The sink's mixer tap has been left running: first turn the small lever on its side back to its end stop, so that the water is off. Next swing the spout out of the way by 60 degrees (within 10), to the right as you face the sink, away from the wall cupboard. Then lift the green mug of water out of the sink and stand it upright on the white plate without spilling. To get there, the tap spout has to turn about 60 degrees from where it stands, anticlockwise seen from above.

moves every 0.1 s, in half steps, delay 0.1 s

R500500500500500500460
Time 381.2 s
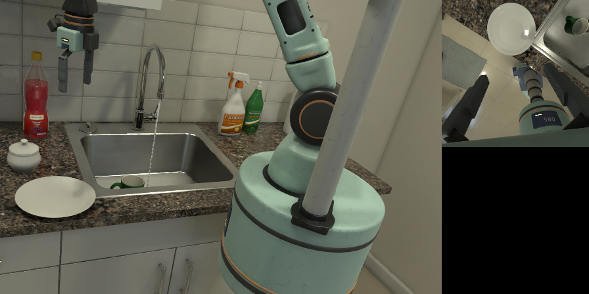C524 R426587489500600500533500594080e508481476

R512506517501502502460
R531516546502504506460
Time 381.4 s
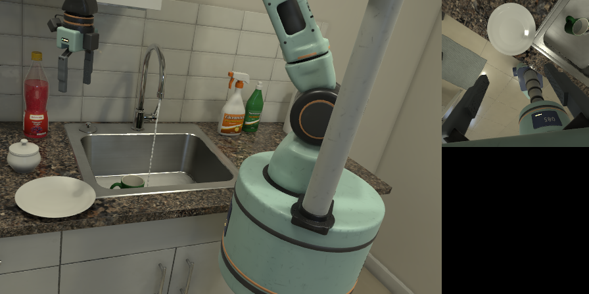C524 R426587489500600500533500594080e508481476

R551526578503506509460
R562534599504508511460
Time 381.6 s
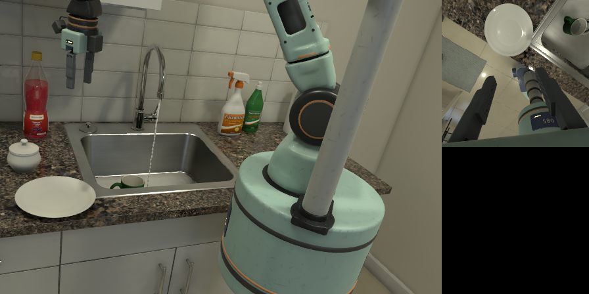C524 R430589495497600501535500594040e511480478

R570538607504510511460
R571540611505510513500
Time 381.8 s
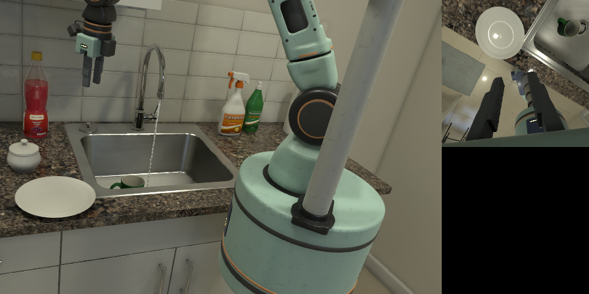C524 R434591501495600502536500593019e512479479

R573540612507510513500
R573540612507510513500
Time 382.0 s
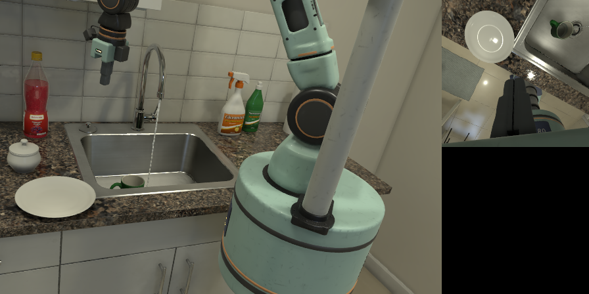C524 R441596513490599504540500592000e517478484

R573540610507510513500
R571540611507510513500
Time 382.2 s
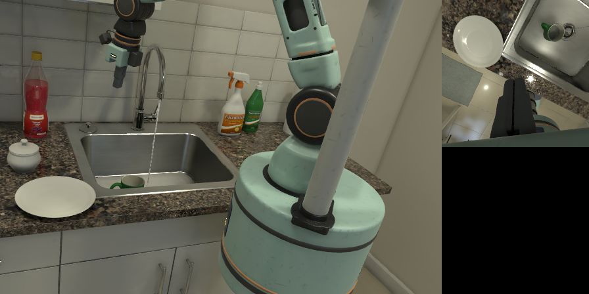C524 R446598519488599505542500591000e518478485

R573540612507510513500
R574540614507510513500
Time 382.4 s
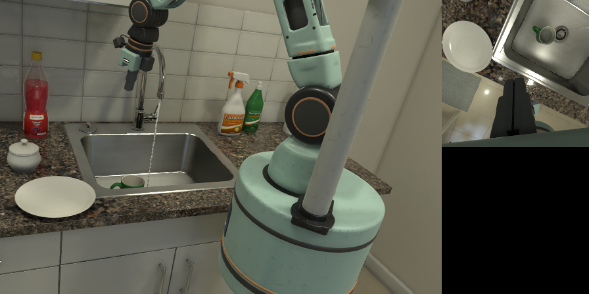C524 R452602529484598507544500590000e520477489

R574540614507510513500
R573538612507510513500
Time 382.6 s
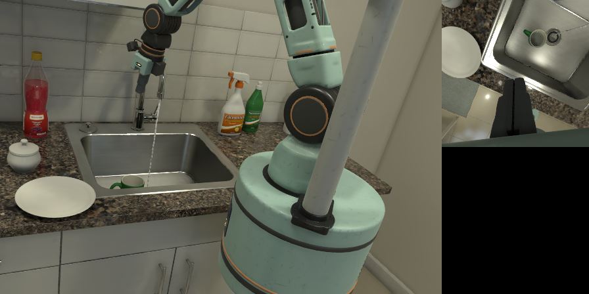C524 R458605538481598510547500588000e522478494

R573538612508510512500
R573540612508510512500
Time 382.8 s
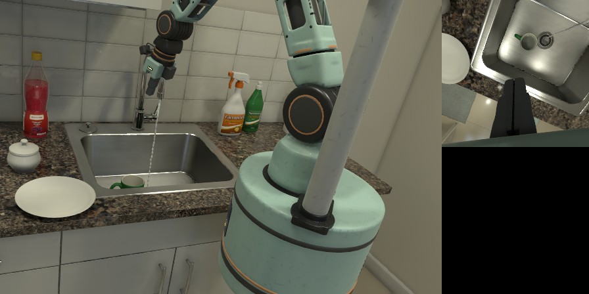C524 R465609550477597513550500587000e526480502

R572540613508510512500
R572540614508510512500
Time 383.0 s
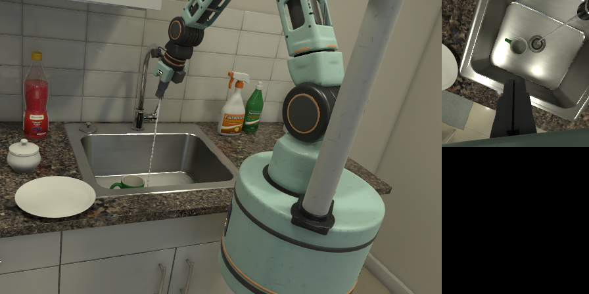C524 R471613559474595516552500585000e529482509

R570538615508510512500
R567540616508510512500
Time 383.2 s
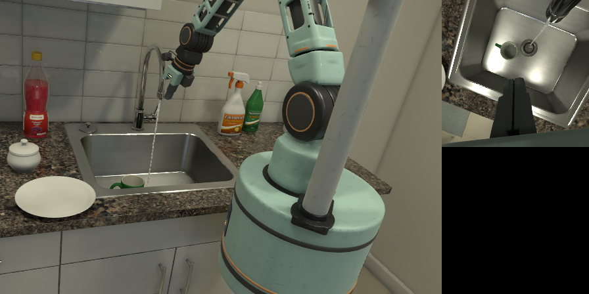C524 R477616569472594518555500584000e534484516

R559542619508512512500
R550544624508512512500
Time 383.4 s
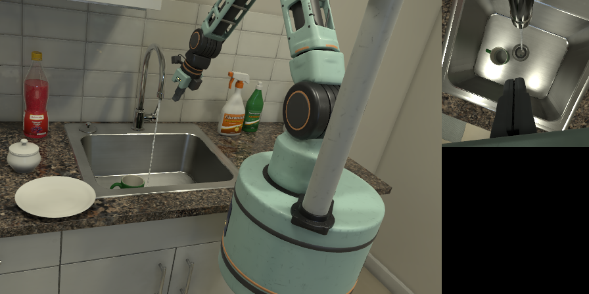C524 R482620579469593521557500582000e539488524

R534546628509512514500
R520546629509512514500
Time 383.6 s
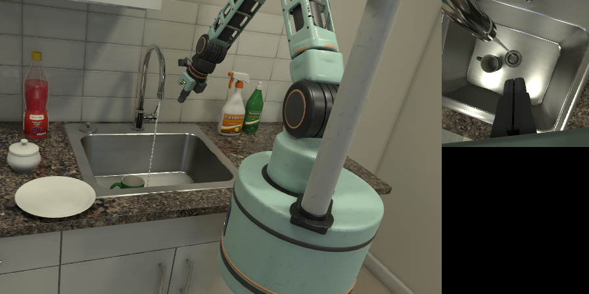C524 R485623587468592524559500580000e541490528

R493548625511512513500
R460550620510510511500
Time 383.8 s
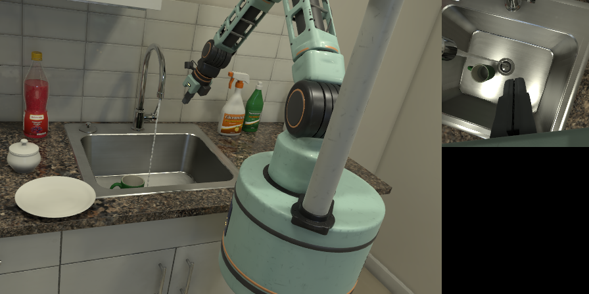C524 R487627600464589528563500578000e546500538

R436550612510508509500
R428546602508508510500
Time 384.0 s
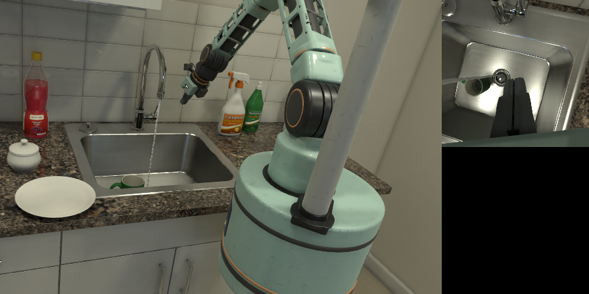C524 R482632610463587531565500576000e544507544

R431542592507506508500
R434542585
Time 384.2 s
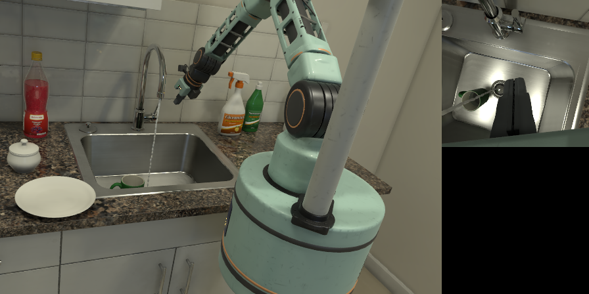C524 R476636618461586534566501575000e540515548

R444538575
R457530560503502501500
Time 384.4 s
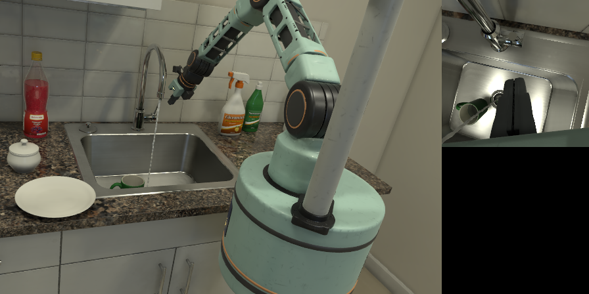C524 R472638623461585535567500575000e538518549

R471518538
hold
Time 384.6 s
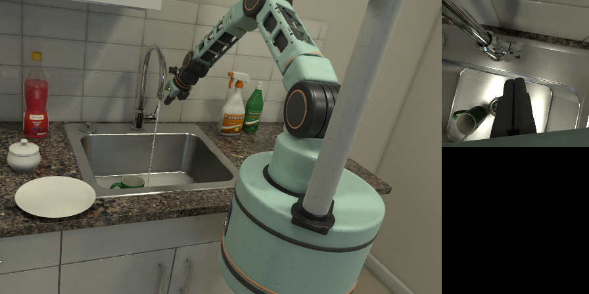C524 R468641629461585535567500574000e533526551

R492502507
hold
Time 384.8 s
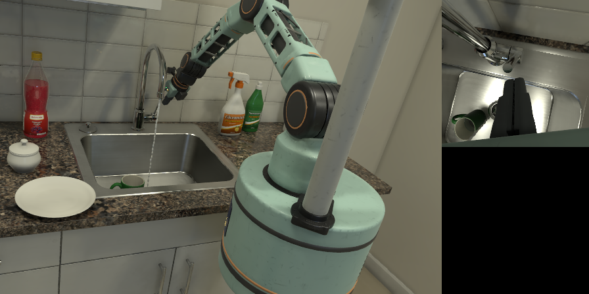C524 R467642630461585535567500574000e533527552

hold
hold
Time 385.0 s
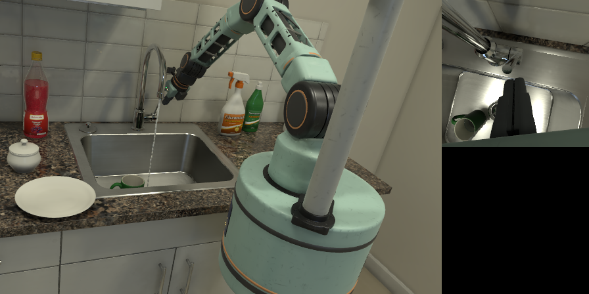C524 R467642630461585536567500574000e532527552

hold
hold
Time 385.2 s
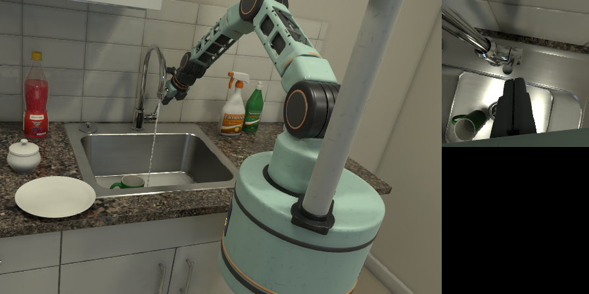C524 R467642630461585536567500574000e532527552

R499498498
hold
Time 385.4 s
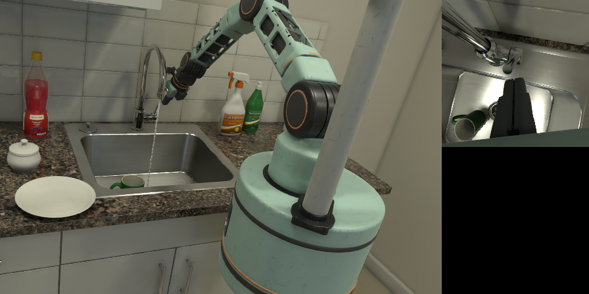C524 R467642630461585536567500574000e532527552

hold
R499498498
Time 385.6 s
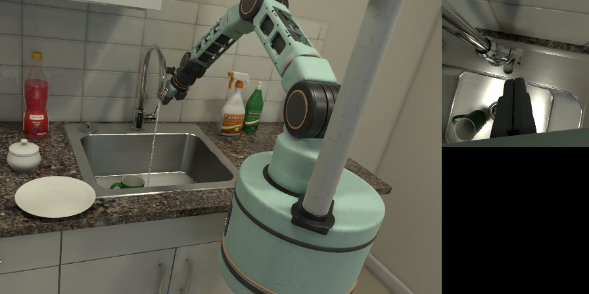C524 R467642630461585536567500574000e532527552

hold
hold
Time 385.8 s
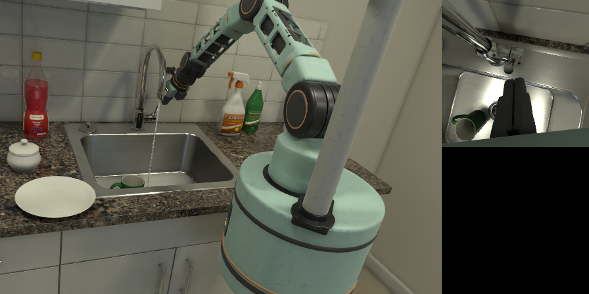C524 R467642630461585536567500574000e532527552

hold
R501496502
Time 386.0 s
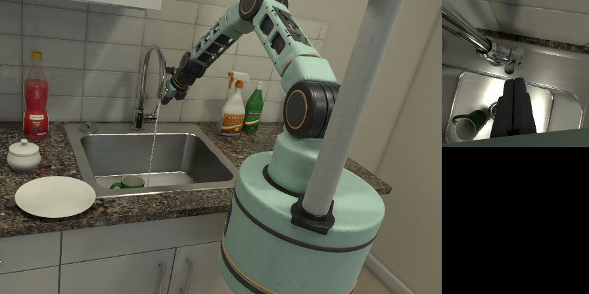C524 R467642630461585536567500574000e532527552

R497494503
R494492506
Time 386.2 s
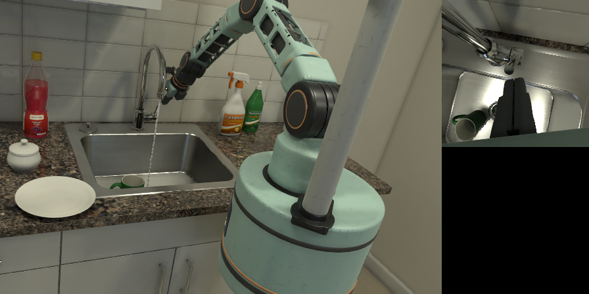C524 R467641630461585536567500574000e532527552

R493492509
R493492511
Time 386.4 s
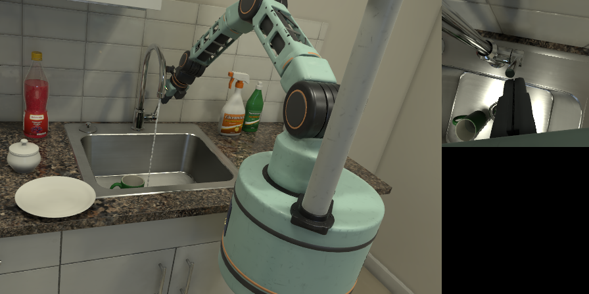C524 R466641631461585536567500574000e531527551

R496492512
R494492513
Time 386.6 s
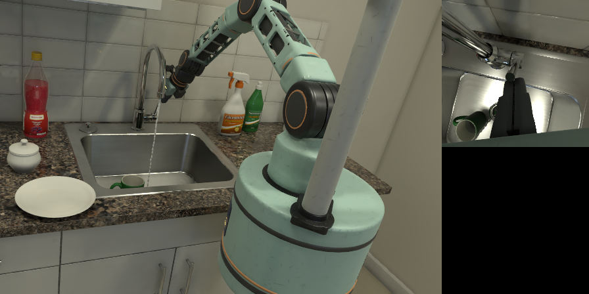C524 R466641631461585535567500574000e531528551

R492490513
R491490516
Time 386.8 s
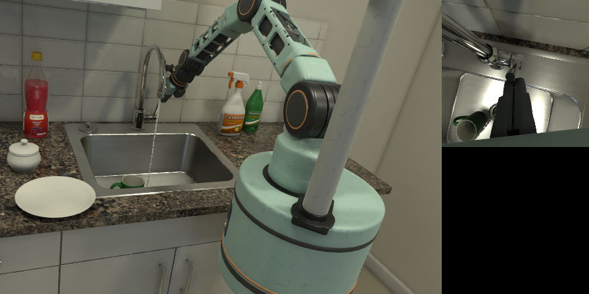C524 R465640632461585535567500574000e531528552

R491492516
R491492518
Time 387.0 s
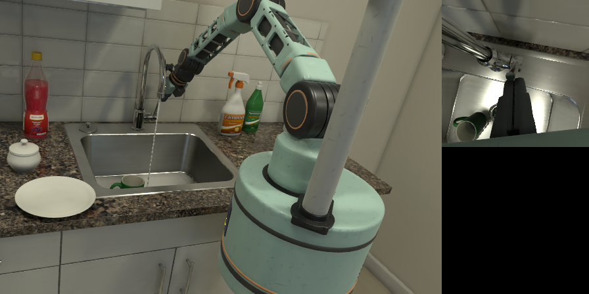C524 R465640633461585535567500574000e530529552

R491492518
R491492518
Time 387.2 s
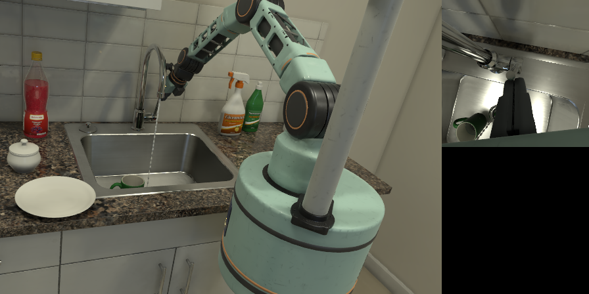C524 R464639634461585535567500574000e530529552

R492494513
R495494517
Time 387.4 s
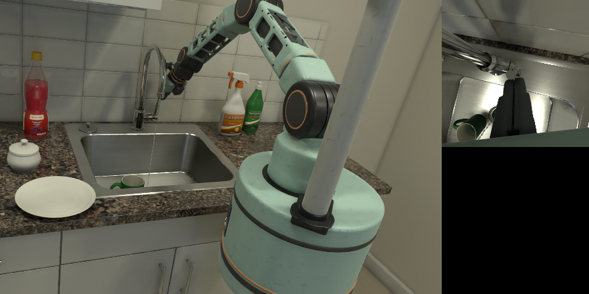C524 R464639635461585535567500574000e530530552

R490498514
R490498514
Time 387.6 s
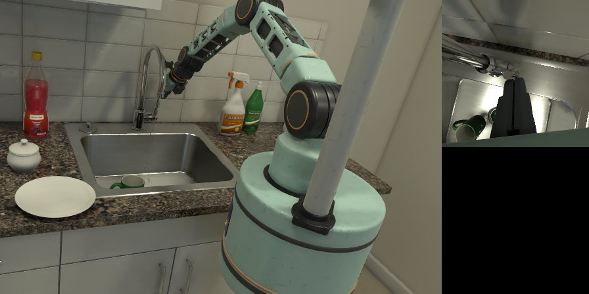C524 R464639637461585535567500574000e530531552

R488498513
R487498511
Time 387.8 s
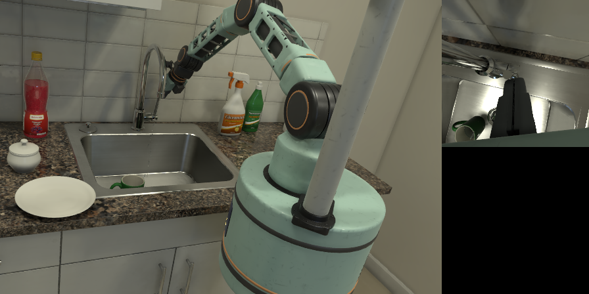C524 R464638638461585535567500574000e529532552

R486498509
R488498508
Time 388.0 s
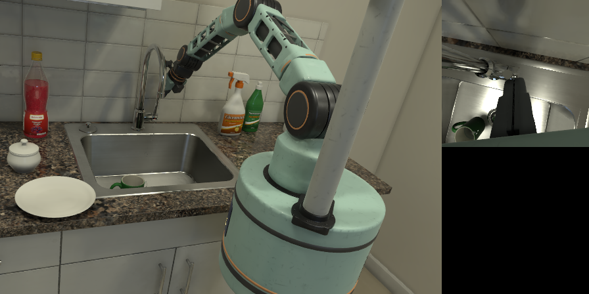C524 R463638638461585536567500574000e529532552

R487500507
R497500499500500500500
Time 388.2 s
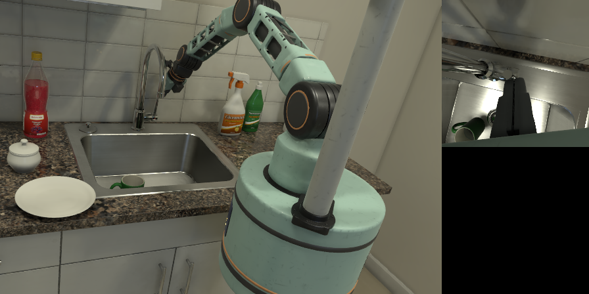C524 R463638639461585535567500574000e528533553

hold
hold
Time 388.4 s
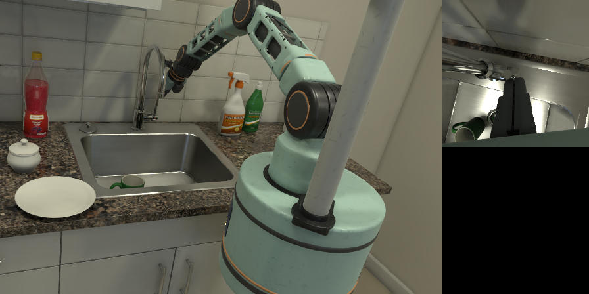C524 R463638639461585535567500574000e528533553

R495500498
hold
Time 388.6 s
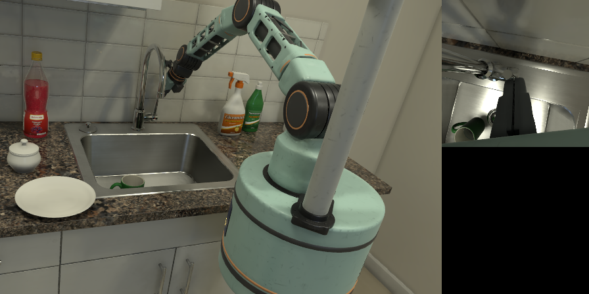C524 R463638639461585536567500574000e528533552

hold
R505490479501500504500
